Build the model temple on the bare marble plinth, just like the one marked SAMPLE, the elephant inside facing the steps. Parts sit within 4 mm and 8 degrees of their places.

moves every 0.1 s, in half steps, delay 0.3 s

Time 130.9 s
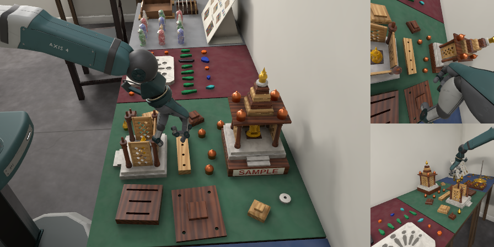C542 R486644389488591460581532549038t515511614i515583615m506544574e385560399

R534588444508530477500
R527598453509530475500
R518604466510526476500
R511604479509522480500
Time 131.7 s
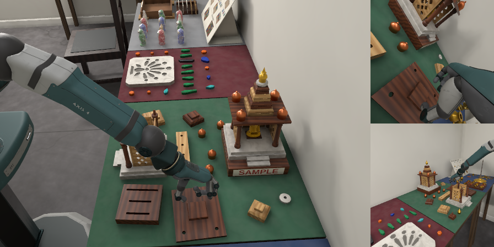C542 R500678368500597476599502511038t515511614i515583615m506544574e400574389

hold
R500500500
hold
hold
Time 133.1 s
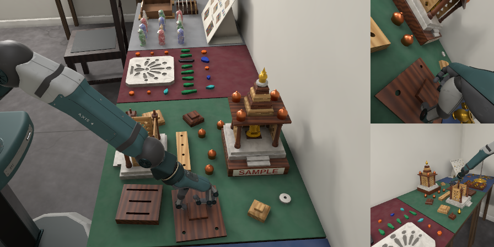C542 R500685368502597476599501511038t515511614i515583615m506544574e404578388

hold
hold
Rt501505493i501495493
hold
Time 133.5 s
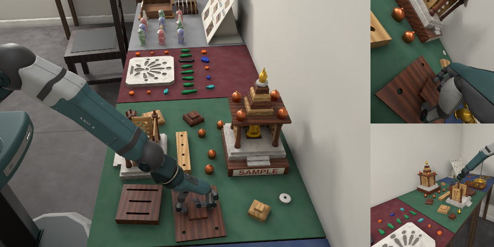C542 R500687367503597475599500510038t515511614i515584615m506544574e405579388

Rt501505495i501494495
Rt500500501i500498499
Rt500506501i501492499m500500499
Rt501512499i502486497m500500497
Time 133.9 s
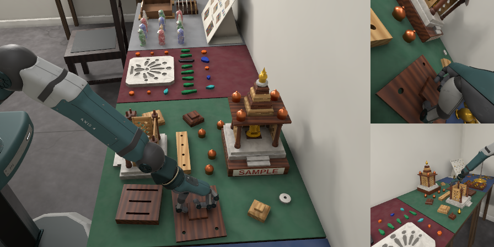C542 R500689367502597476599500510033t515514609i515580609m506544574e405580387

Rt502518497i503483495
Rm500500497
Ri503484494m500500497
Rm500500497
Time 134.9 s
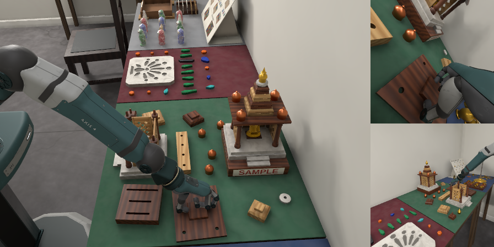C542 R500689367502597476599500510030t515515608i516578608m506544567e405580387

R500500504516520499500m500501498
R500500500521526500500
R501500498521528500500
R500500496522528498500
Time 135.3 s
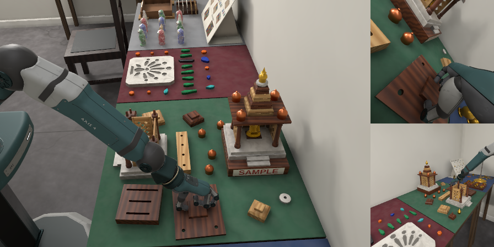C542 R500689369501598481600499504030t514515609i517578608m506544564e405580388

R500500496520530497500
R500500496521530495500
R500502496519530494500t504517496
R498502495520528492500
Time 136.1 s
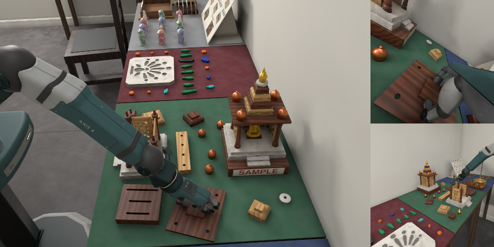C542 R500688369504599510593500463031t515516608i517578608m506545563e405580386

R500502500488484505500
R500502500491486504500
R500502500495492502500
hold
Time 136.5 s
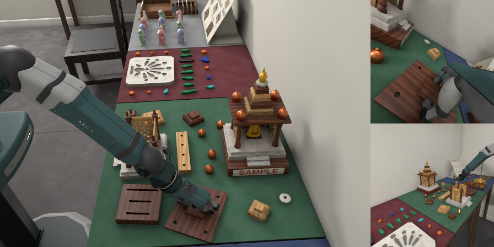C542 R500688369504599510593500464031t517516608i517578608m506545563e404580386

hold
R499482502
R499458502
R498428504
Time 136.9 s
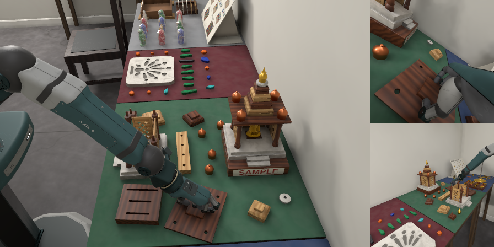C542 R500688369502600507595500468031t519516609i516578608m506545563e405580386

R496410507
R493398514500496500500
R488394523
R481396535500494500500
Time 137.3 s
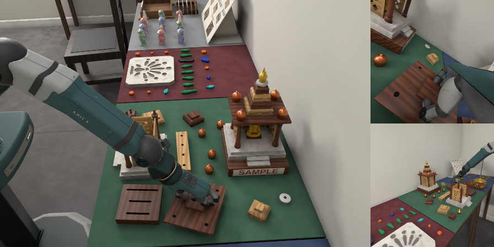C542 R500678369503600507595500468030t517516609i517577608m506545563e401576387

R475404548500492500500
R468418560499488502500
R461432570499486502500
R452450578499486502500
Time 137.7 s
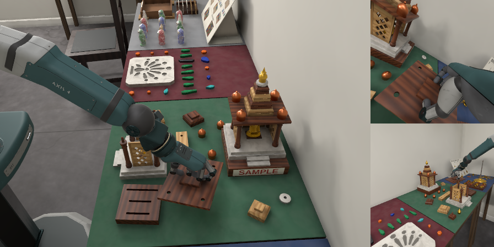C542 R497657375503600506596499472031t517516609i517577608m506545563e391565391

R444464584500484500500
R437480589500482500500
R433490589499482502500
R429496587499482502500
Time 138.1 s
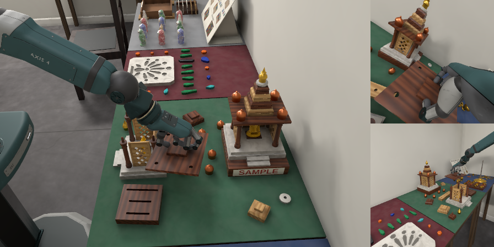C542 R487644389502600506598499481031t517516609i517578608m506545563e379556397

R425498585499480502500
R421500580499480502500
R423500572500482500500
R438500558500486500500
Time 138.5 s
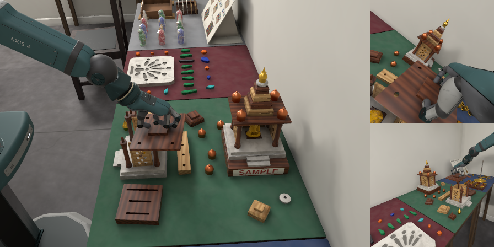C542 R473642406501600505600499494031t517516609i517578608m506545563e366551401

R453500541499490502500
R476502524499494502500
hold
R500500504t499517495i501485495
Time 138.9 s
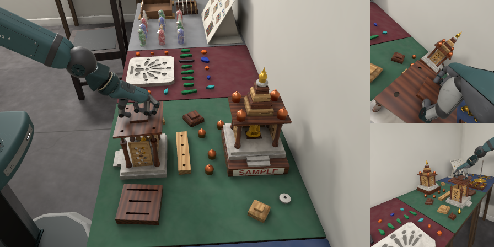C542 R458642419501600504600499506031t517516609i517577608m506545563e353547403

hold
R499500502502502501500
R503512506504504505500
R507524508505508507500
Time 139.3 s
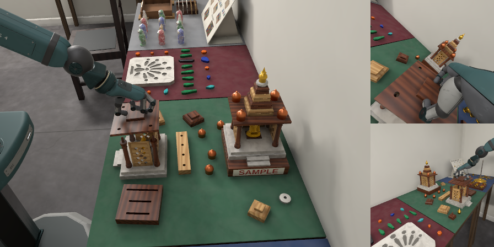C542 R457642421501600504600499508031t517516609i516578608m506545563e351547403

R507526508505506507500
R503522504
R500524500
R498532499
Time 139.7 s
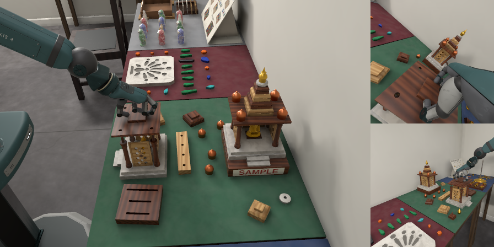C542 R457645422497600507600503504030t516516609i516578608m506545563e354547404

R498530499
R501520498
hold
R501502498
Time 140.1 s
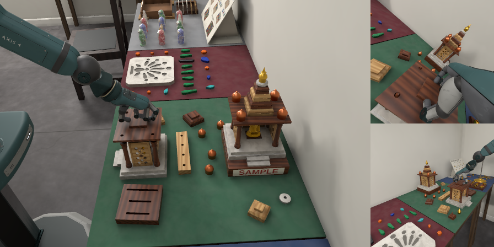C542 R457652422496600507600503503030t516516609i516578608m506545563e358548404

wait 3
R498498499t500509498i501492498
R498496499t500499500i500499500
R501496498t500498503i500502504
Rt499497505i499504506
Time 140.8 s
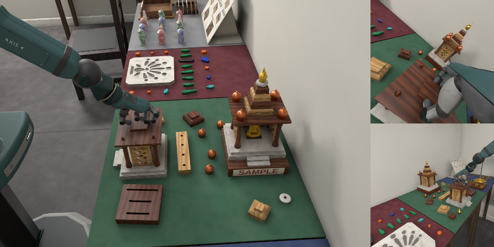C542 R457653422497600507600503503030t516516609i516578608m506545563e359549405

R500500500500500500500t500497504
R500500500t499499503
Rt500499502
Rt500500501i500500501
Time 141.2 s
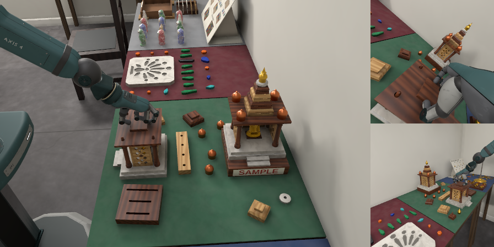C542 R457652422497600507600503503033t516514612i515580612m506545563e359549405

R500490500t499500500
R500472500t500500499
R500460500t500499500i500501501m500499503
R498458499m500499507
R499468497t500498500i500501500m500498507
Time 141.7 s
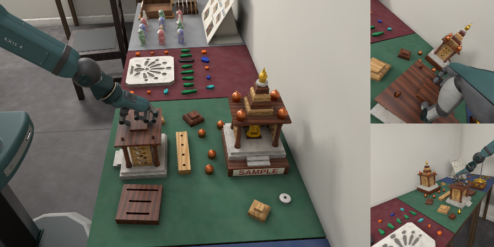C542 R457652422497600507600503503036t515512615i515582615m506545563e359548404

R501484498m500500506
Rm500500505
hold
hold
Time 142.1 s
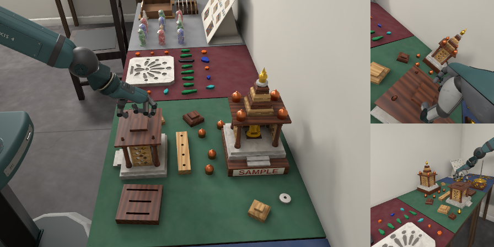C542 R457644422497600507600503503036t515511615i515583615m506543569e354547404

hold
R500500500i500501500
Rt501498502i501504503m500500504
Rt501492507i503511508m499501520
Rt501485509i504517509m499522542
Rt495482506i507516506m500555545
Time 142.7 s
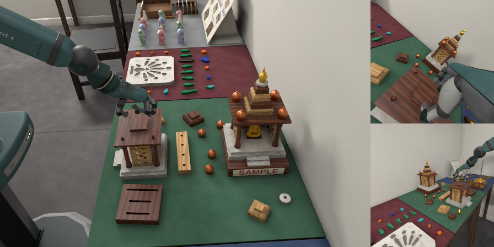C542 R457644422497600507600503503038t515510614i515583615m506543574e354547404

Rt499486502i506507502m501554529
Rt502494500i504502501m501539509
Rt502497500i502502500m501518500
hold
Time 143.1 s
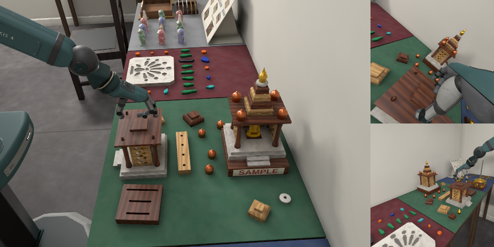C542 R457644422497600507600503503073t515495623i519602625m505564617e354547404

hold
hold
hold
hold
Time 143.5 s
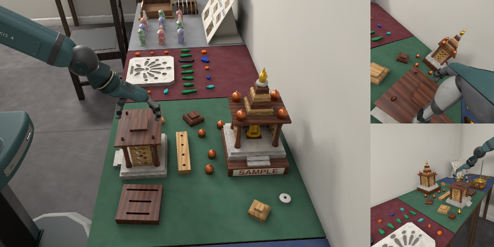C542 R457644422497600507600503503096t515488623i524605625m506605626e354547404

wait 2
R520500509498496499500t500511502i500495501m500495500
R544500519498494499500t500518502i500488501m500489500
R570500530498492499500t500516501i500490500m500489500
R585500536497490496500t500511500m500489500
R593498542497488496500t500511500i500494499m500489500
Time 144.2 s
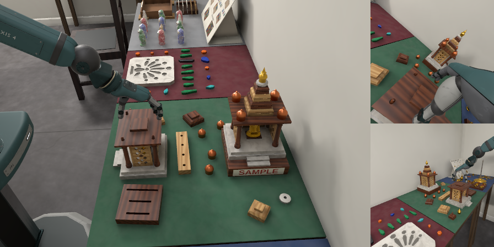C542 R460643423497600506600503505093t515493624i524600626m506603626e355548404

R596500546497488496500t500514500i500490500m500489500
R596506549497488496500t500513500i500489500m500488500
R594516550497490496500t500504500i500489500m500488500
R586534548497490496500t500502500i500490500m500494500
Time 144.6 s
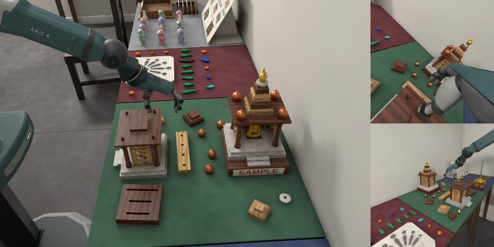C542 R478643431497600504599502512063t515510625i523589626m506588626e370552407

R576550545497490496500t500502500i500495500m500494500
R562568537497492496500t500502499m500497499
R546582529500494496500t501511498i500495499m500493498
R530590520t500503499i500496499m500497499
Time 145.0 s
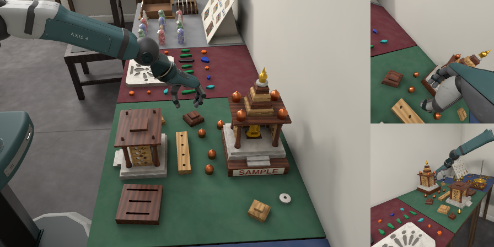C542 R497648441498600501598502520042t515519625i523575626m506576626e387562412

R520590513t500508499i500494499m500496499
R510576507501498498500t499495501i500502500m500502501
R503556504
R500528500m500503501
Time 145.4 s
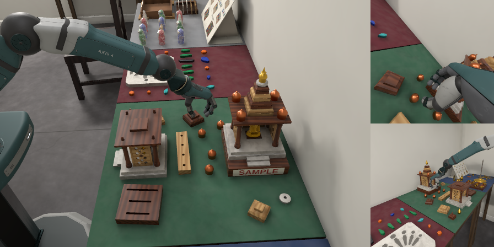C542 R505665446500600500597500523030t516525623i523571625m506570624e400574417

hold
R500500500500500500500
hold
R500500500
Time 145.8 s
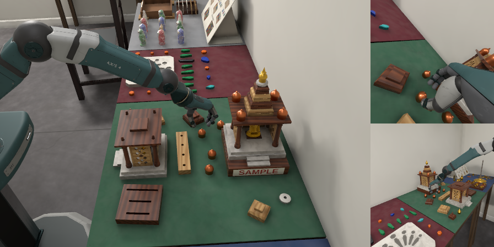C542 R506675447500600500597500524036t515521624i523573625m506572625e404580418

R500506496
R500514496
R501532498
R500548500
R500548500
R500534500
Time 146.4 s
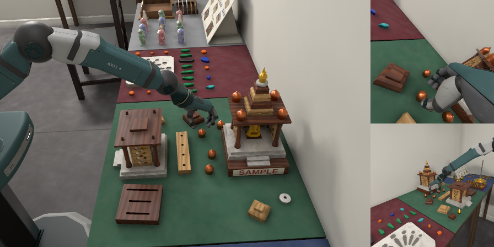C542 R506677447500600500597500524037t515521624i523573625m506573625e405580418

R500518500
hold
hold
hold
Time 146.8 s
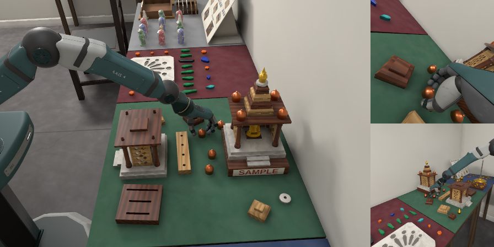C542 R507685447500600500597500524037t515521624i523573625m506573625e408584419

hold
Rt500506500i500496500m500495500
hold
Rm500495500
Rt500505500i500496500m500495500
Rm500495500
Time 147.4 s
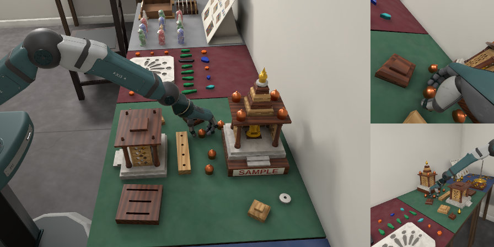C542 R507686447500600500597500524035t515522624i523572625m506572625e408585419

Rt500504500i500496500m500495500
Rt500499500i500496501m500500499
Ri500496500
Rt500502499i500501500m500498499
